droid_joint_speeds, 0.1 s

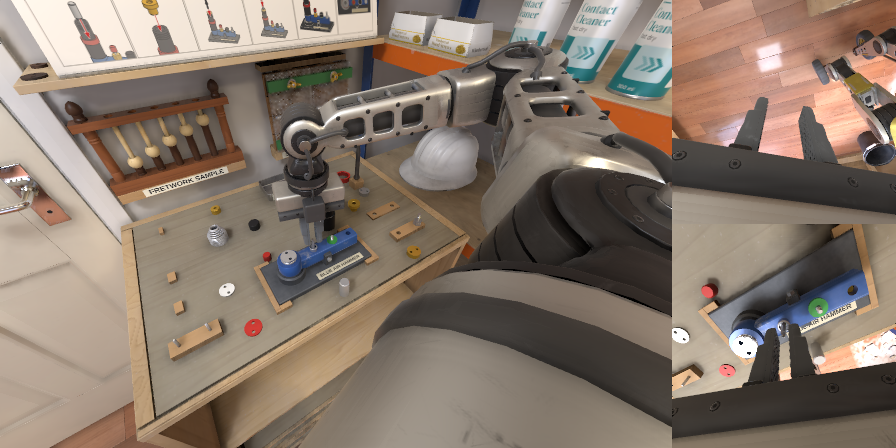R joints 99 72 -108 122 -93 81 81, 357 -295 103, 0 0 -100, -52 -85 0, 12. L joints 119 80 -99 128 106 -102 5, 310 309 239, 0 0 -100, -71 -70 0, 35. Torso joints 475. Base. Head -49 44. Camera 94 -62 472, 47 -54 -69, -75 -66 0

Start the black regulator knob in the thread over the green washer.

[0.20, -0.15, 0.24, -0.22, 0.32, 0.32, -0.52, 0.82, 0.00, -0.01, 0.00, -0.01, 0.00, 0.00, 0.00, 0.68, 0.000, 0.000, 0.000, 0.00, 0.00, 0.00]
